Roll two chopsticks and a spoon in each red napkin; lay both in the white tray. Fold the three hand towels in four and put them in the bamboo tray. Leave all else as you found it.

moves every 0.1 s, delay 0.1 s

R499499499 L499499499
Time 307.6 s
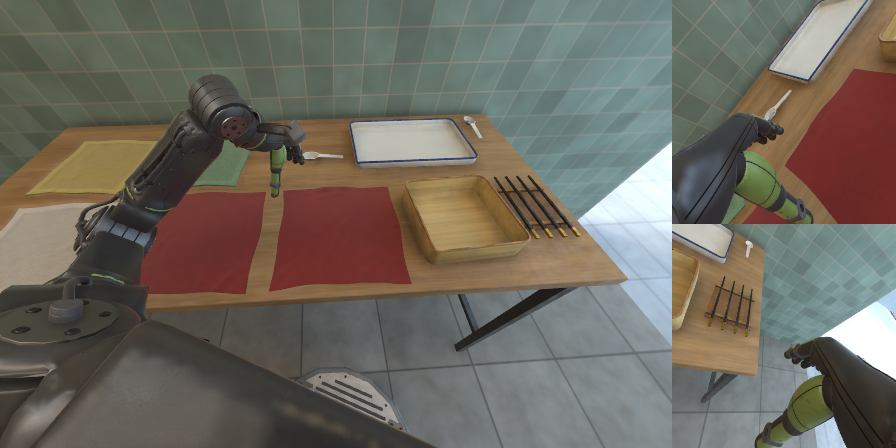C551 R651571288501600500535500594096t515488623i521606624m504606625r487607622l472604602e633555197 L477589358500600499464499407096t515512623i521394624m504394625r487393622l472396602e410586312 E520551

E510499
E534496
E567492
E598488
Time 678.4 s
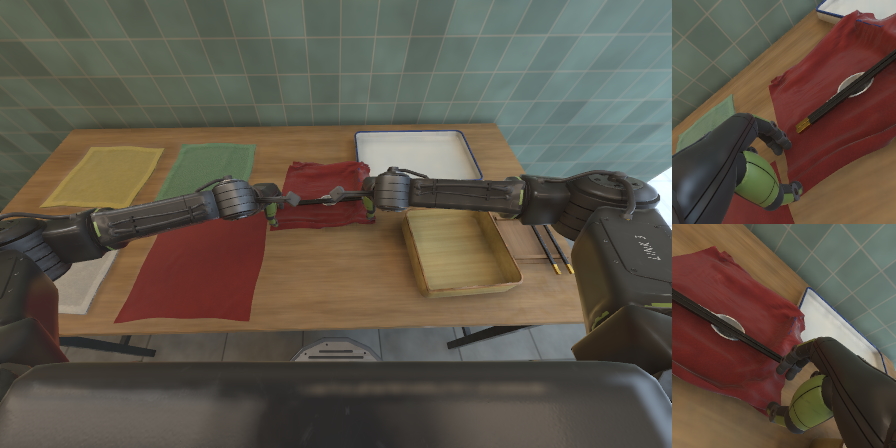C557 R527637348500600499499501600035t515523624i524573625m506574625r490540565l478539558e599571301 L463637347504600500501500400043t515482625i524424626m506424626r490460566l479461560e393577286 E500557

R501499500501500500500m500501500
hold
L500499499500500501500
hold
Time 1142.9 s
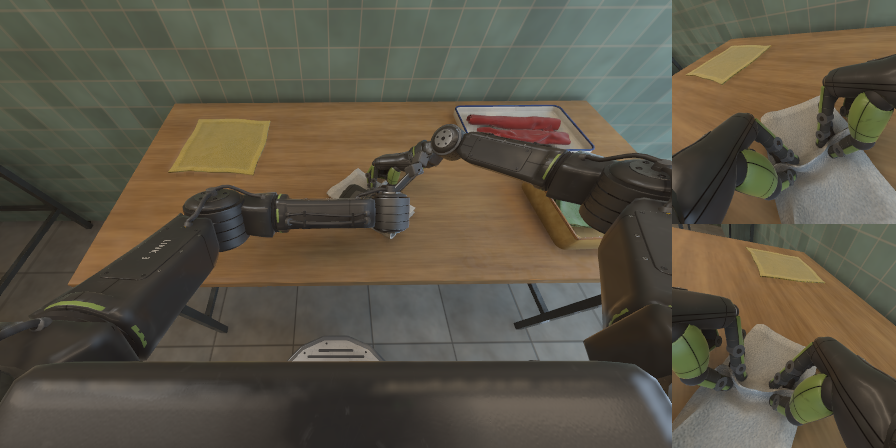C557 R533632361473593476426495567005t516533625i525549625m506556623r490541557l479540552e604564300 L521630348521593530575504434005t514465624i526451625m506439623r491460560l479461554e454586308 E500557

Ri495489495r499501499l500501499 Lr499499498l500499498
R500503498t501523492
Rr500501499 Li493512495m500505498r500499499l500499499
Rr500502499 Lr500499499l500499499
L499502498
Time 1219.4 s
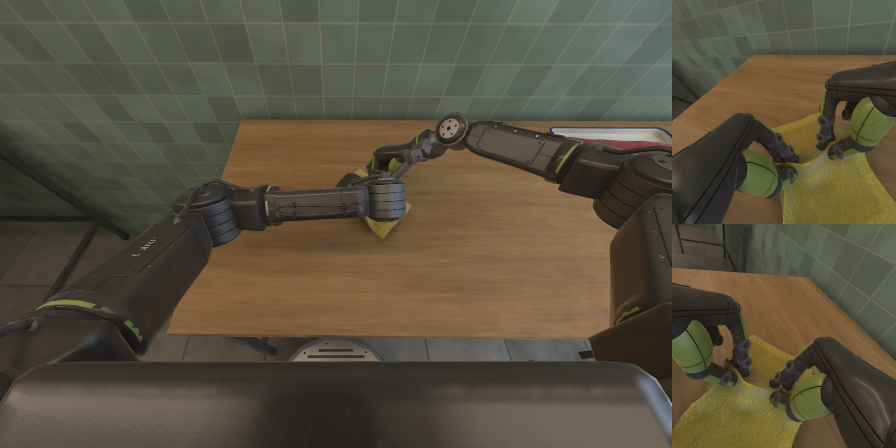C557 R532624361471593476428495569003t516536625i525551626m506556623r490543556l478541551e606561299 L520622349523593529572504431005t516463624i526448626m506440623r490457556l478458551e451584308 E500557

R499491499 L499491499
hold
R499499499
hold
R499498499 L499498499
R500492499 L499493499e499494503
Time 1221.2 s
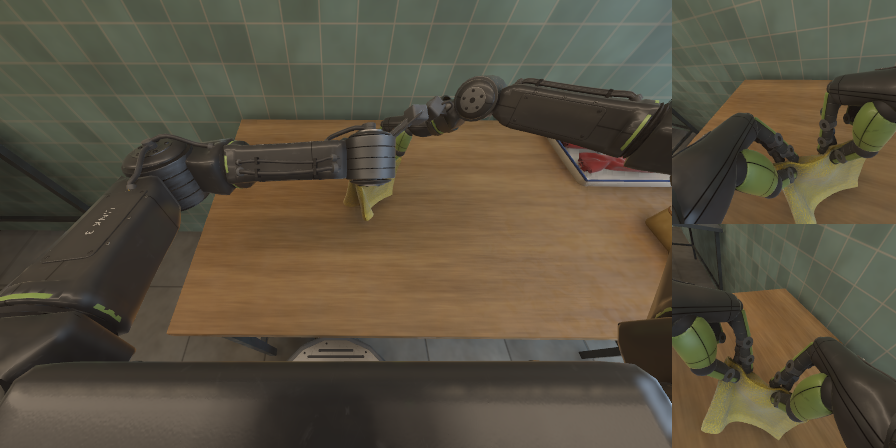C557 R531600357467593482443496582003t515536625i525551626m506557624r490543556l478541551e613542293 L516598348528593525557504418004t516463624i526448626m506440623r490457556l478458551e439565314 E500557

R493489488501509500500 L490490494500509500500e480494498
R492491487500509500500 L488491492500509500500e479496497
R492491487500510499500e498482497 L487491492501509500500e477495496
R491492486500510499500e497483498 L487492491501509500500
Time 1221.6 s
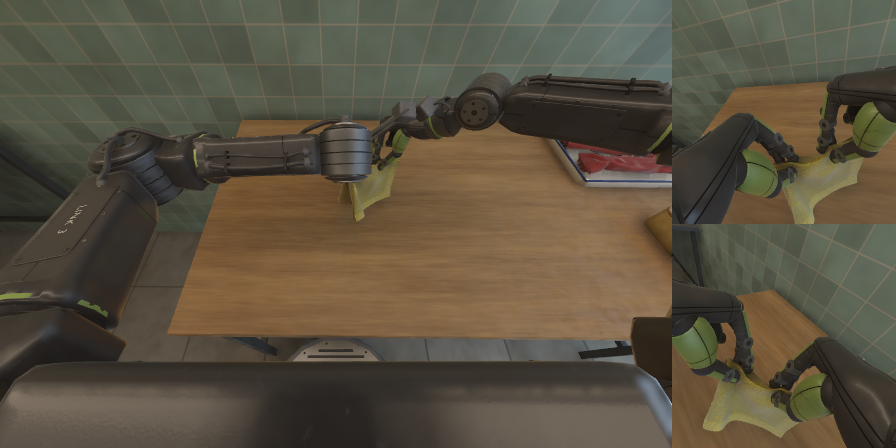C557 R528597353465593486453495588003t515536625i525551626m506557624r490543556l478541551e614537292 L512595346531593521547504412004t516463624i526448626m506440623r490457556l478458551e433563313 E500557

R490491485500509500500e498487498 L487492490500509500500
R490492485500509500500 L487492490500509500500
R490492485500509500500 L487492490500509500500
R491492484500509500500 L488493490500509500500
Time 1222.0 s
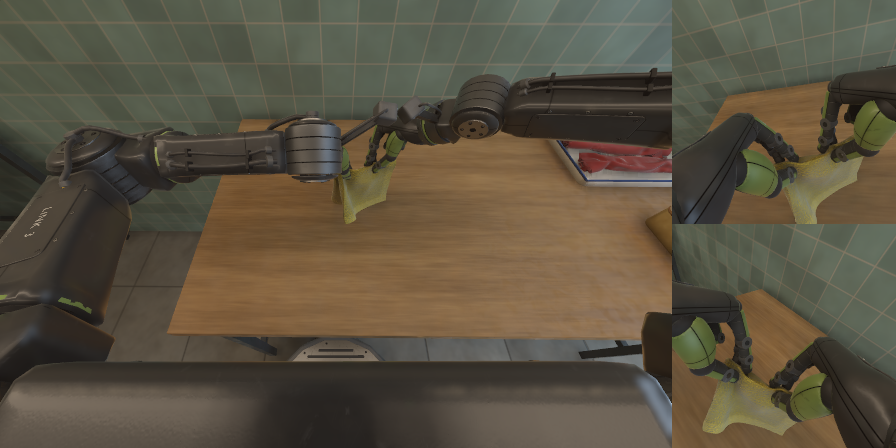C557 R524594346464593491465496594003t514537624i525551626m506557624r490543556l478541551e613531291 L507592342534593517534505406004t516463624i526448626m506440623r490457556l478458551e423561311 E500557

R491492484500509500500 L489492490499508500500
R491493484500508500500 L489492489499507500500
R491493483499507500500 L489493488499507500500
R492494482498507500500 L489493488499507500500
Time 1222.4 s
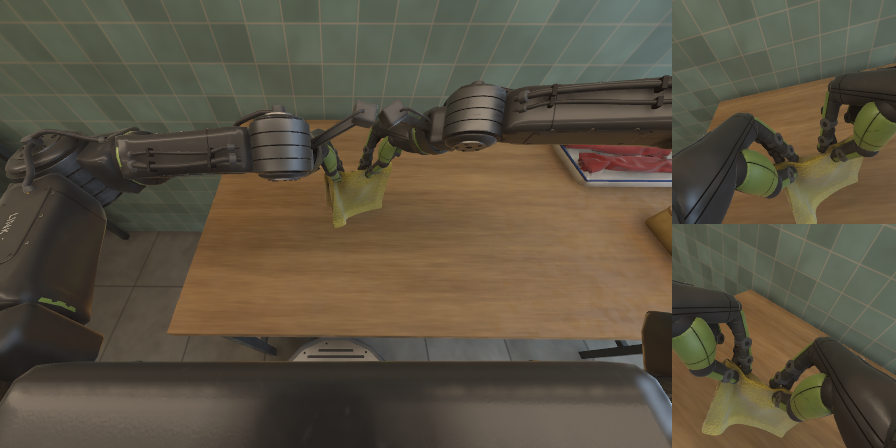C557 R520591340463593495478496597003t514537624i525551626m506557624r490543556l478541551e612530291 L503589338536593512522504403004t516463624i526448626m506440623r490457556l478458551e415560308 E500557

R492493482498507500500 L490493488498507499500e485502491
R492494482498506499500 L490494487498506499500
R492495483498506499500 L490495487498506500500
R492495483498506500500e490490505 L491495487498506500500
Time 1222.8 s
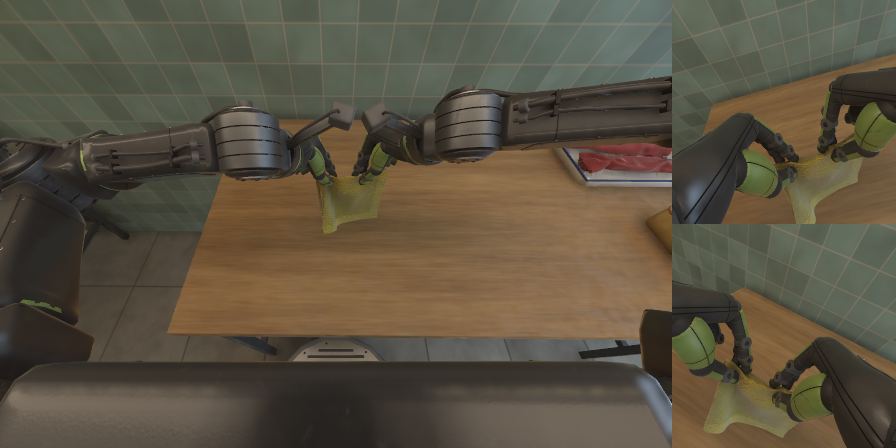C557 R516588333463593496488499599003t513537624i525551626m506558624r490543556l478541551e610527293 L499586332538593506512501401004t516463624i526448626m506440623r490457556l478458551e408560305 E500557

R493495483498505500500 L492494487497505500500
R493495483498505500500 L492495488497505500500
R494496485498504500500m499493497 L493496489498504500500
R497497491 L496497493499503500500
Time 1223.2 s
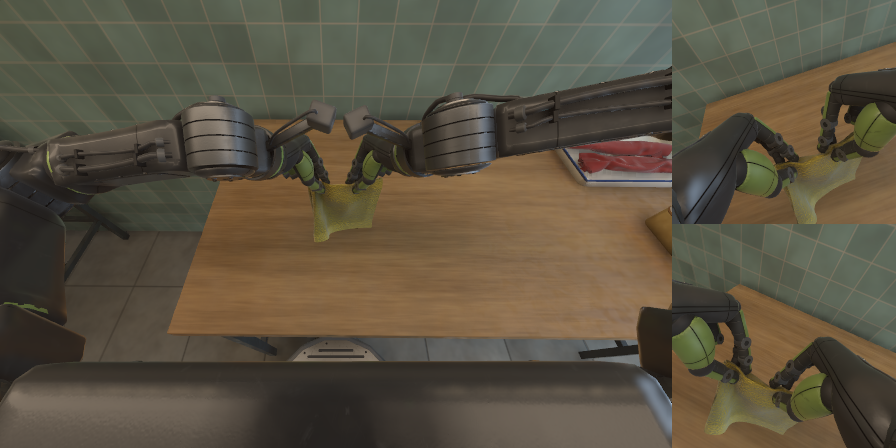C557 R513586326463593497496502600003t513537624i525551626m506558624r490543556l478541551e606524295 L495585327538593499504498400004t516463624i526448626m506440623r490457556l478458551e403559301 E500557

R499499496499501500500
hold
hold
hold
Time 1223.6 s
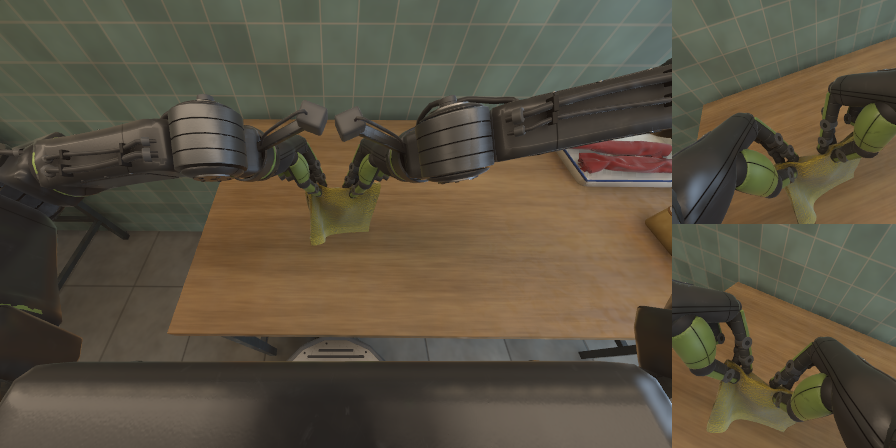C557 R512586323463593496499504600003t513537624i525551626m506558624r490543556l478541551e604523296 L495584325538593497501497400004t516463624i526448626m506441623r490457556l478458551e401558300 E500557

hold
hold
B500499500
B499495500
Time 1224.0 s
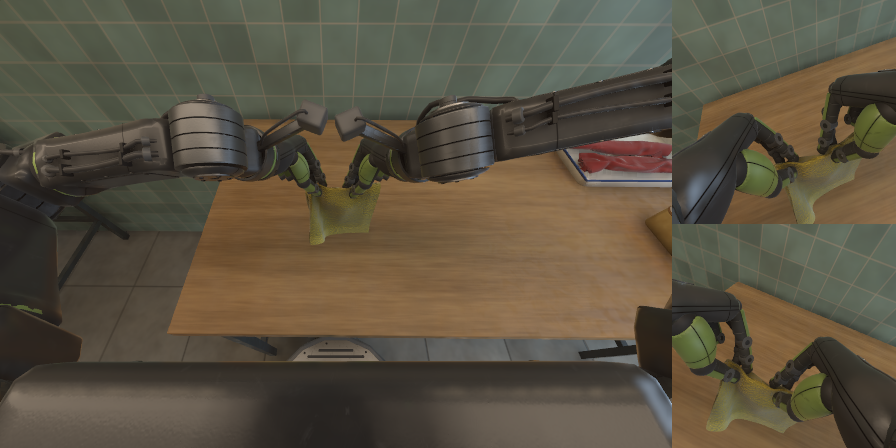C557 R512586323463593496499504600003t513537624i525551626m506558624r490543556l478541551e604523296 L495584325538593497501497400004t516463624i526448626m506441623r490457556l478458551e401558300 E500557

B498490500
L502499498 B497486500
B496481500
B496477500
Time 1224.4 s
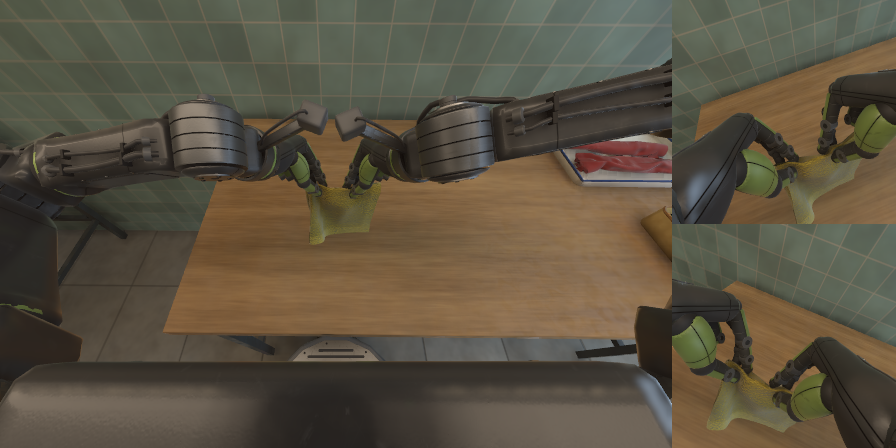C557 R512586323463593496499504600003t513537624i525551626m506558624r490543556l478541551e605523296 L495584325538592497501497400004t516463624i526448626m506441623r490457556l478458551e402558300 E500557

B495472500
B494468500
B493464500
B492461499
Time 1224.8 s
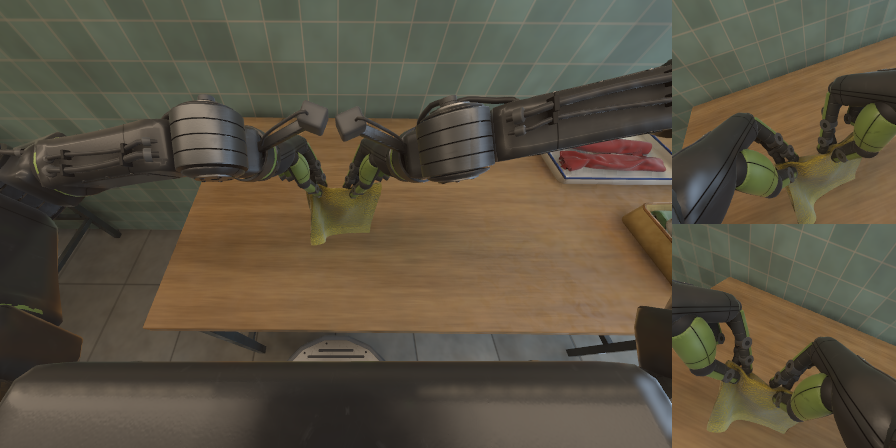C557 R512586323463593496499504600003t513537624i525551626m506558624r490543556l478541551e605523296 L495584325538592497501497400004t516463624i526448626m506441623r490457556l478458551e402558300 E500557

B492457499
B491454500
B491450500
B490447500
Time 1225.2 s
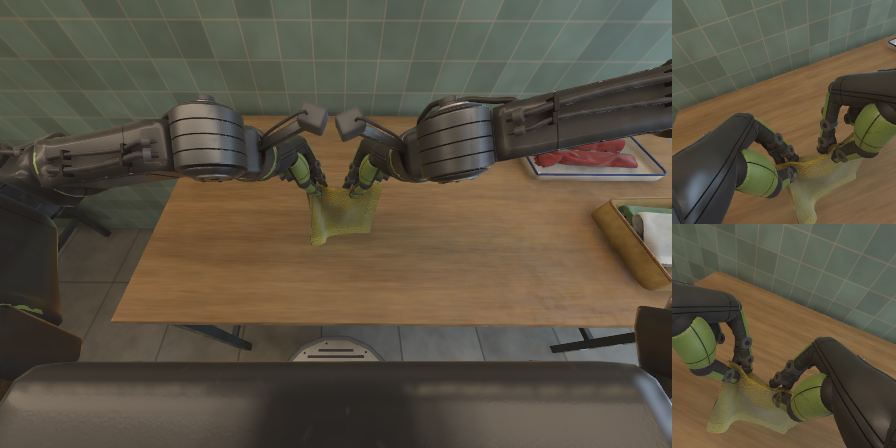C557 R512586323463593496499504600003t513537624i525551626m506558624r490543556l478541551e605523296 L495584325538592497501497400004t516463624i526448626m506441623r490457556l478458551e402558300 E500557

B489444500
B489442499
B488440499
B488438500
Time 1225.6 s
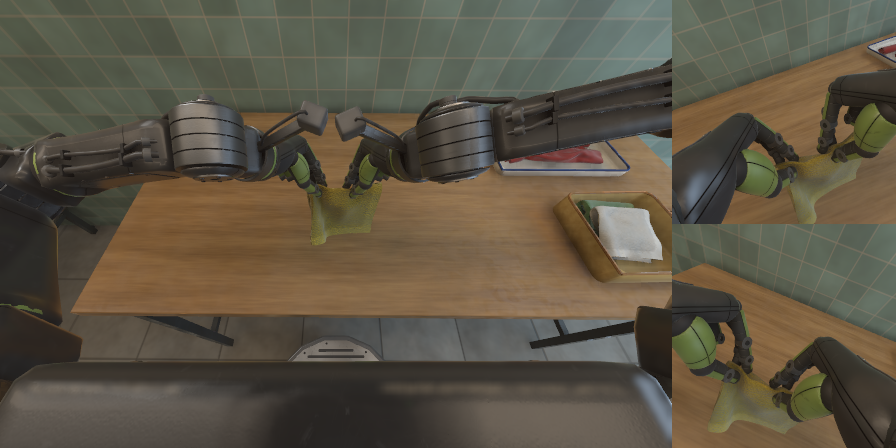C557 R512586323463593496499504600003t513537624i525551626m506558624r490543556l478541551e605523296 L495584325538592497501497400004t516463624i526448626m506441623r490457556l478458551e402558300 E500557

B488436500
B487434499
B487433499
B487432500
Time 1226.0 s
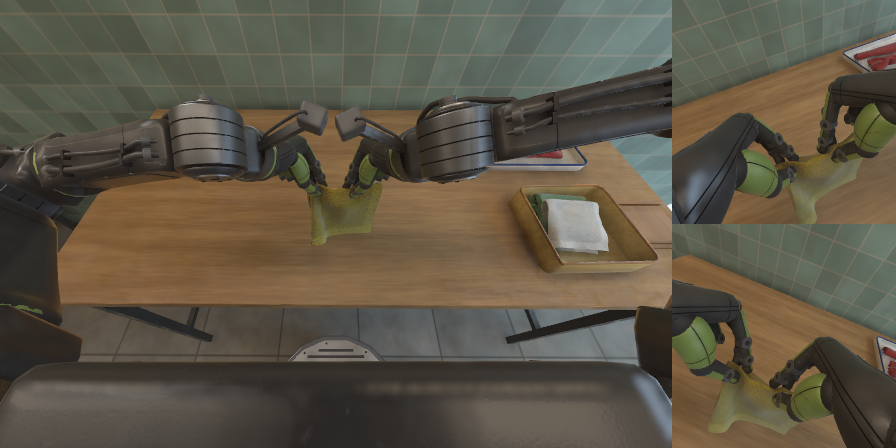C557 R512586323463593496499504600003t513537624i525551626m506558624r490543556l478541551e608523295 L495584325538592497501496400004t516463624i526448626m506441623r490457556l478458551e406558299 E500557

B487431500
B487431500
B487431499
B487432499
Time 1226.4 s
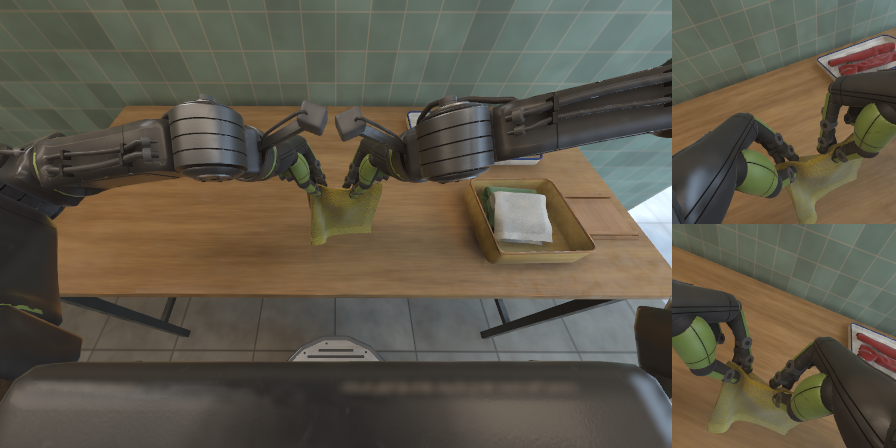C557 R512586324463593496499504600003t513537624i525551626m506558624r490543556l478541551e608523295 L495584325538593497501497400004t516463624i526448626m506441623r490457556l478458551e405559300 E500557

B487432500
B487433500
B487435500
B488437499
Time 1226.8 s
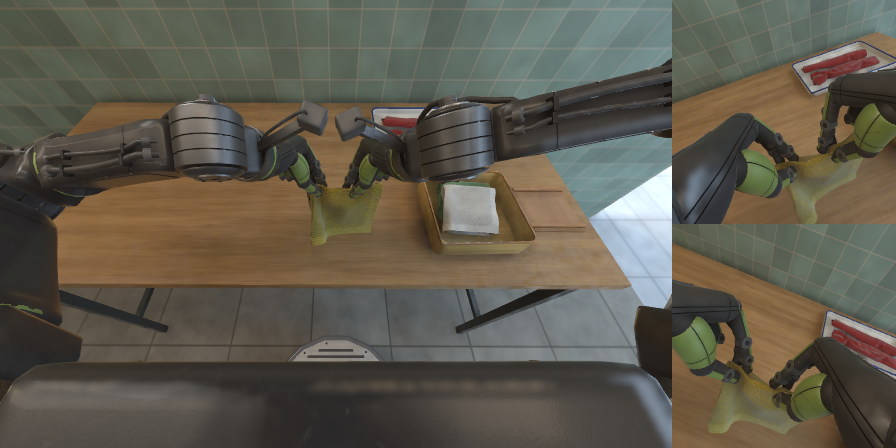C557 R512586324462593496499504600003t513537624i525551626m506558624r490543556l478541551e604523296 L495584325538593497501497400004t516463624i526448626m506441623r490457556l478458551e401559300 E500557

B488438499
B489440500
B489442500
B489445500
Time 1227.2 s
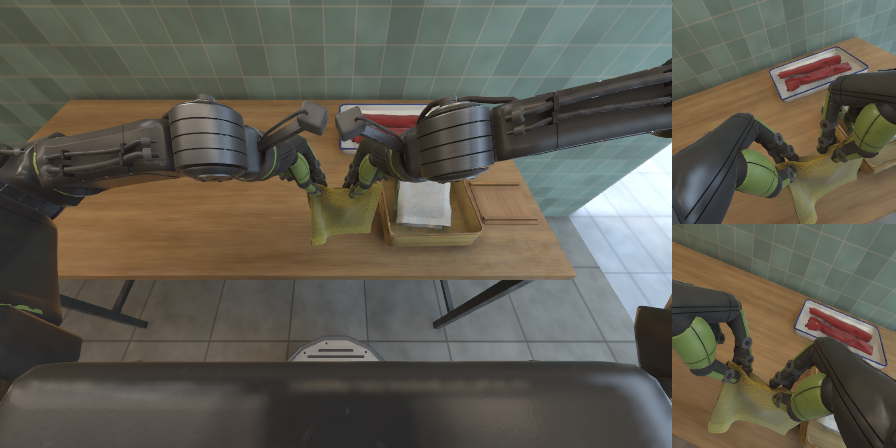C557 R512586324462593496499504600003t513537624i525551626m506558624r490543556l478541551e604523296 L495584325538593497501497400004t516463624i526448626m506441623r490457556l478458551e401559300 E500557

B490448499
B491451500
B491454500
B492458500
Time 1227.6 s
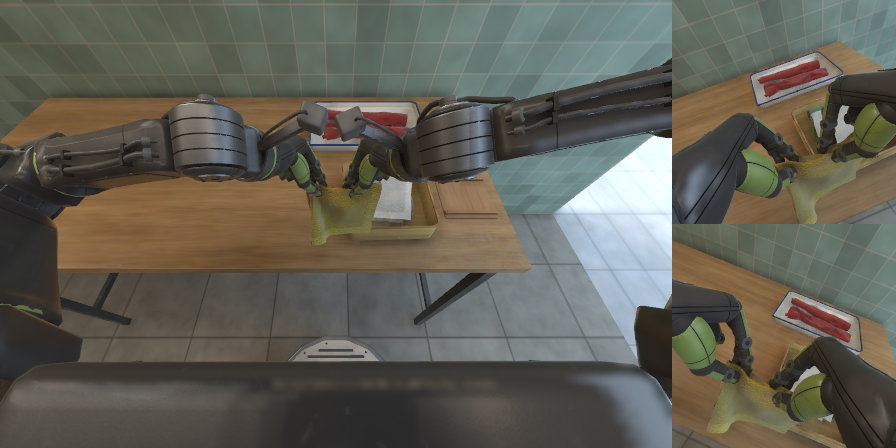C557 R512586324462593496499504600003t513537624i525551626m506558624r490543556l478541551e604523296 L494584325538593497501497400004t516463624i526448626m506441623r490457556l478458551e401559301 E500557

B493462499
B493466500
B494469500
B495473500
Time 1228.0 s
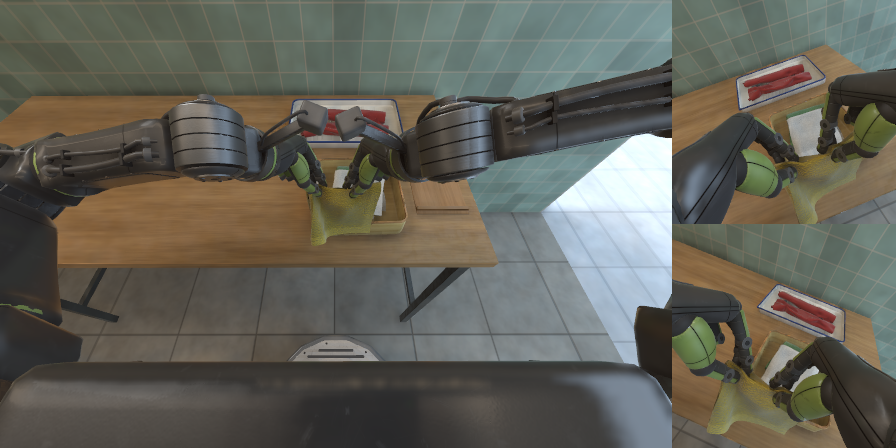C557 R512586324462593496499504600003t513537624i525551626m506558624r490543556l478541551e604523296 L494584325538593497501497400004t516463624i526448626m506441623r490457556l478458551e401559300 E500557

B496478500
B497483500
B498487500
B498491500
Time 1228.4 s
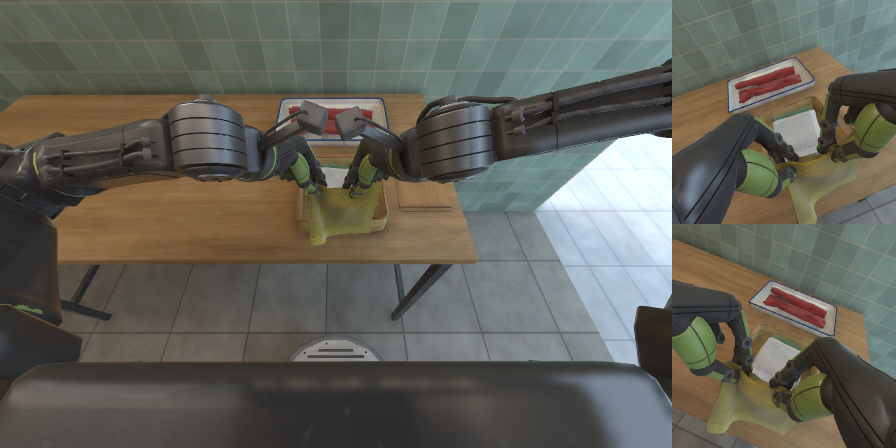C557 R512586324462593496499504600003t513537624i525551626m506558624r490543556l478541551e603523296 L494584325538593497501497400004t516463624i526448626m506441623r490457556l478458551e401559300 E500557

hold
hold
hold
hold
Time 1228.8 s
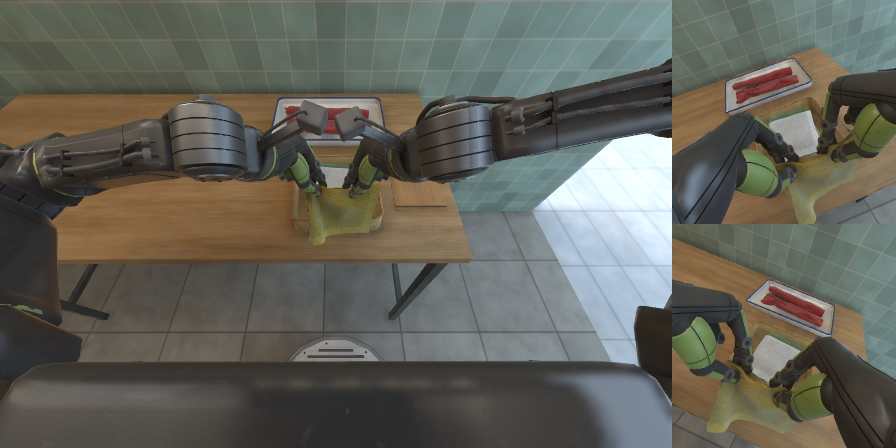C557 R512586324462593496499504600003t513537624i525551626m506558624r490543556l478541551e604523296 L494584325538593497501497400004t516463624i526448626m506441623r490457556l478458551e401559300 E500557

hold
hold
hold
R500499499
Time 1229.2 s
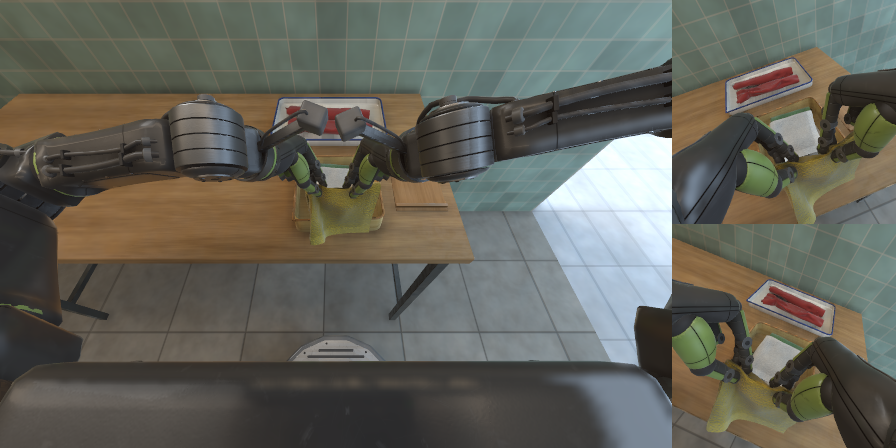C557 R512586324463593496499504600003t513537624i525551626m506558624r490543556l478541551e604523296 L495584325538593497501497400004t516463624i526448626m506441623r490457556l478458551e402558300 E500557

hold
hold
hold
L500499499
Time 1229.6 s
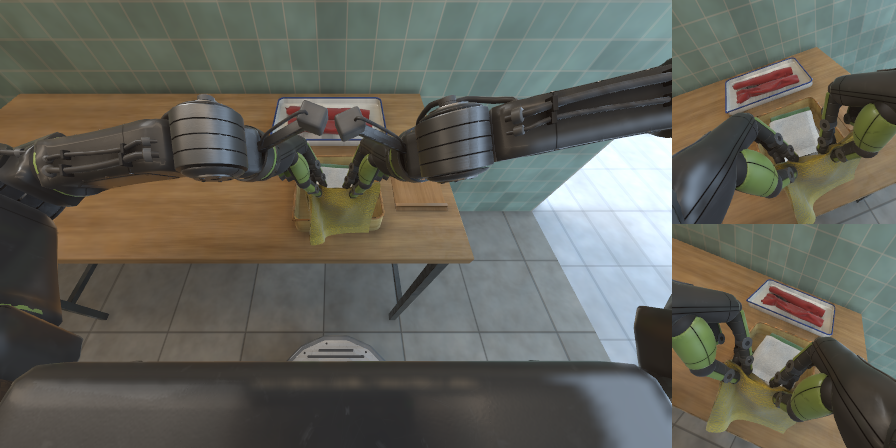C557 R512586324463593496499504600003t513537624i525551626m506558624r490543556l478541551e604523296 L495584325538593497501497400004t516463624i526448626m506441623r490457556l478458551e402558300 E500557

hold
R500502497498500500500 L500502497498500500500
R500506496496499500500 L500506496496499500500
R501508495496499500500 L500508495496499500500
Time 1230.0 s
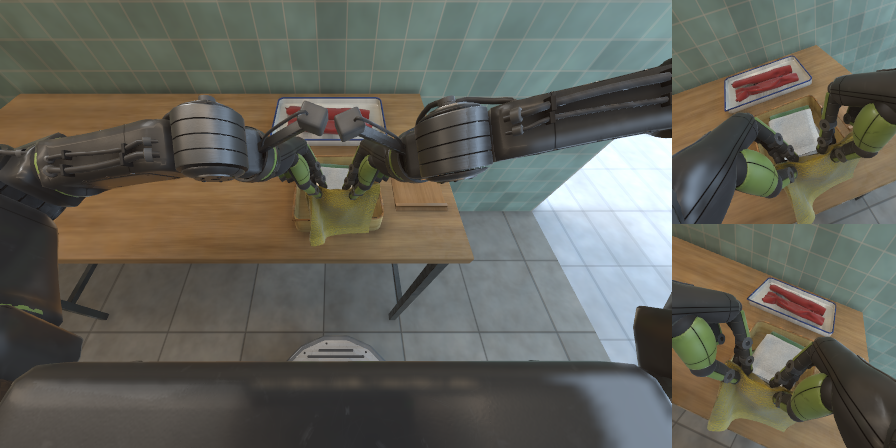C557 R512588323463592493498507600002t513537624i525551626m506558624r490543556l478541551e604524296 L495586324538592495502494400004t516463624i526448626m506441623r490457556l478458551e402559300 E500557

R501508495496500500500 L500509494496500500500
R500509494496500500500 L500509494495500500500
R500510494496500500500 L499510494496500500500
R500511494496500500500 L499511494496500500500
